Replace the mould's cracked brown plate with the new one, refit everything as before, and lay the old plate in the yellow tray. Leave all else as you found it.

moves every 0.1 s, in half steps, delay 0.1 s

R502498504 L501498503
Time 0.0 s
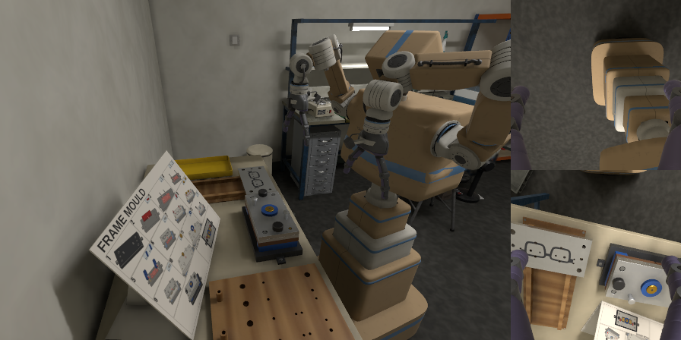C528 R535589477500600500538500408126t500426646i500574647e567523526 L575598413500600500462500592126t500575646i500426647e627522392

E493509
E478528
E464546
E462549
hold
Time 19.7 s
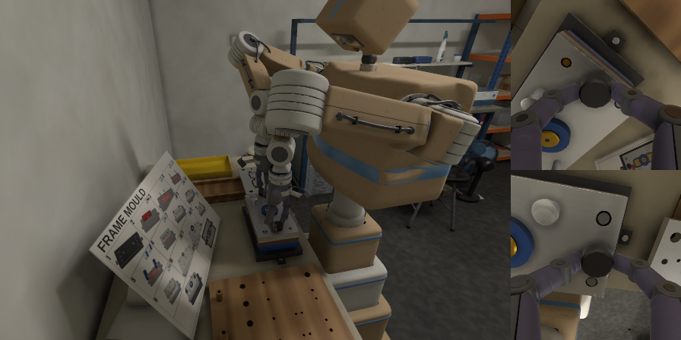C528 R506628447500600501458500591024t500481645i500521646e493520484 L515628402500600500450500413024t500520645i500479646e516530357

R502496502498378500500 L503496503500378500500
R500496502498380500500e509484494 L503496503500380500500
R500494502500378500500t500531484i500454472 L503496503500378500500t500470484i500544474
R500494500500378500500t500511496i500482494 L502496502500378500500t500489496i500517494
R500496500500394500500t500499500i500501500 L502496502500394500500t500501500i500499500e499510496
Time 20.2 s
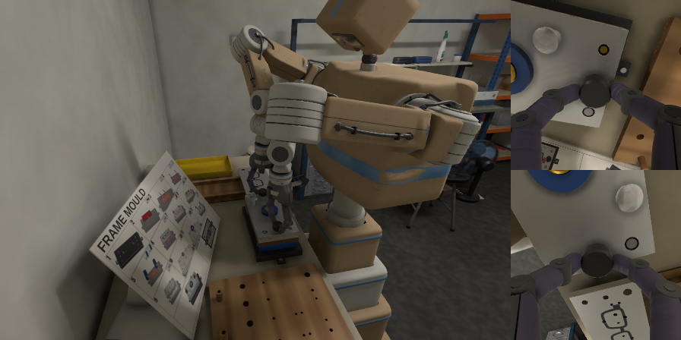C528 R506628448500600501400500504024t500480645i500521646e496516482 L515628403500600500555500416024t500520645i500479646e516534356

R500496500500478500500t500497500i500503500 L502496500500478500500t500503500i500497500
R502496500500566500500t500496500i500505500 L502498500500566500500t500504500i500496500
R502498500500610500500t500495500i500505500e490512510 L502498500500610500500i500497500
R502498500500620500500t500495500 L502498500500618500500
R502498500500622502500t500497500i500502500 L502496500500622500500t500502500i500498500e503482507
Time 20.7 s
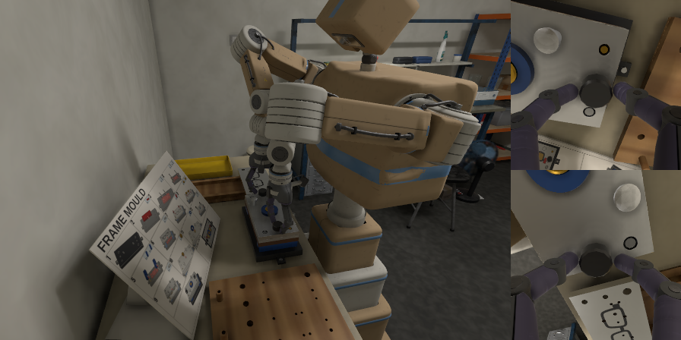C528 R505628448500600501404500527036t500474646i500526647e495516482 L515628403500600500533500406034t500525645i500475646e516534356

R502498500500620502500 L504496501500620500500
R504498501500622500500 L502498500500622500500
R502498500500620500500e492512509 L502498500500622500500t500501501i500499500e503484507
R502498500500618500500 L502498500500618500500
R502496500500622502500 L502496500500622500500
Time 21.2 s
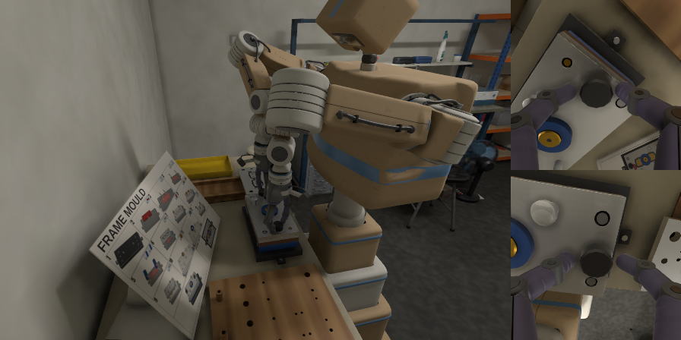C528 R505628447500600500479500598039t500472646i500528647e493520485 L515628403500600500432500427037t500527646i500473646e516529357

R504498501500622502500 L502498500500622500500
R502498500500620500500e492514507 L502498500500620500500e504482509
R502498502500622500500 L502498500500622500500
R502498500500620500500 L504496501500620500500
R504498501500620500500 L502496500500620500500
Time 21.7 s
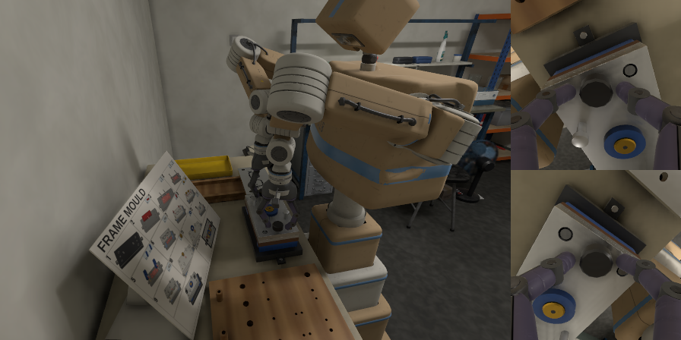C528 R505628448500600500578500562039t500472646i500528647e491524487 L515628403500600500404500528038t500528646i500473646e517525360

R502496500500618500500e495512505 L502498500500618500500e505484507
R502498500500622500500 L502498500502620500500
R502498500500620500500 L502498498500620500500
R502498500500622500500e495514505 L502498498500622500500e506484511
R502496500500620500500 L502496500500620500500
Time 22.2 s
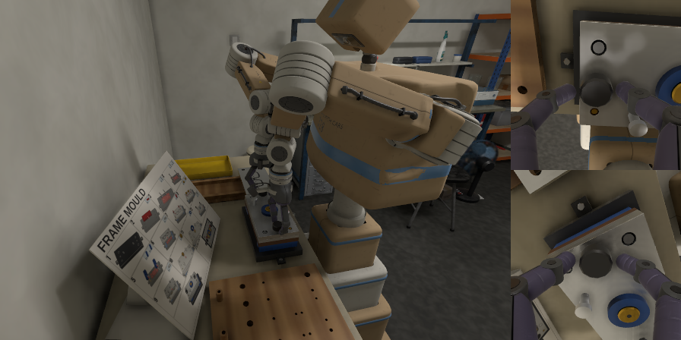C528 R506628448500600500591500459039t500472646i500528647e489528489 L515628403500600500480500598038t500528646i500473646e518521362

R504498501500622500500 L502496500500622500500
R502498500500622500500 L502498500500622500500
R502498500500620500500e497512503 L502498500500622498500e506486511
R502498500500620500500t500504500i500495500 L502498500500622498500t500495500i500505500
R502498500500620500500 L502498500502620500500
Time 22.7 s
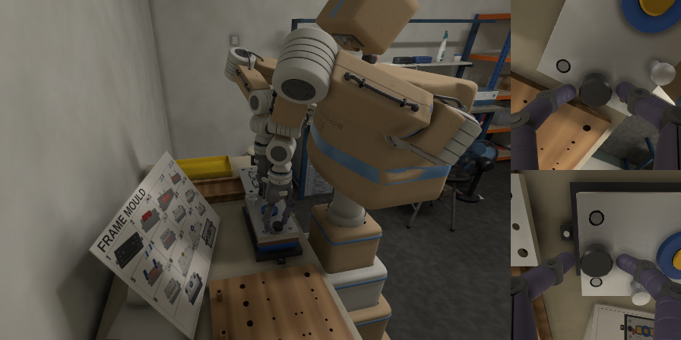C528 R506628448500600500506500400039t500472646i500528647e488531490 L515628403500600500578500562038t500527646i500473646e520517366

R502498498500616500500t500504500i500495500 L502498500502614500500t500494500
R502498498500572500500t500504500i500495500 L502496500500570500500t500494500i500505500
R502496500t500504500i500494500 L502496500500528500500t500498500i500501500
R502496500500504500500t500501500i500498499 Lt500484493i500524490
Rt500515494i500476490 L502498498500500500500t500469483i500544474
